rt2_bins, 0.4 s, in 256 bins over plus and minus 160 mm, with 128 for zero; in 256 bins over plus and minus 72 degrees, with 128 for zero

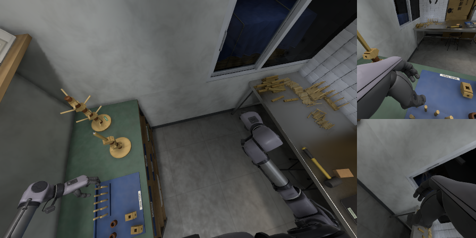R 418 -435 370, 19 -39 -90, 98 6 18, 43, tips 15 18 124, 23 76 125, 5 76 125, -11 40 66, -27 38 59. L 261 470 205, -40 -23 -89, -65 76 9, 44, tips 15 -18 124, 23 -76 125, 5 -76 125, -11 -40 66, -27 -38 60. Base. Camera 221 -13 985, 43 -9 -90, -21 -98 0

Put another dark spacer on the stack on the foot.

0 128 128 128 128 128 128 140 128 128 128 128 128 128 128 128 128 128 128 128 128 128 128 64 124 101 125 128 100 140 128 128 128 128 128 128 128 128 128 128 128 128 128 128 128 128 128 128
